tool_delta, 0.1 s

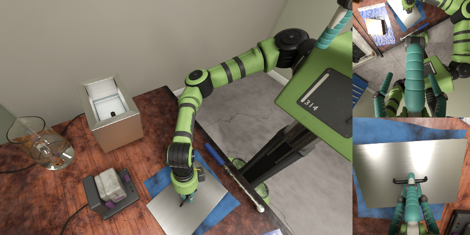R 79 627 135, 19 95 -25, -33 -18 -93, 13. L 241 96 195, 0 100 0, -53 0 85, 102. Camera 1552, 5 79 62, 100 -6 0

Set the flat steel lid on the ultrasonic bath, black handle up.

R502502485500500500487 L500500500
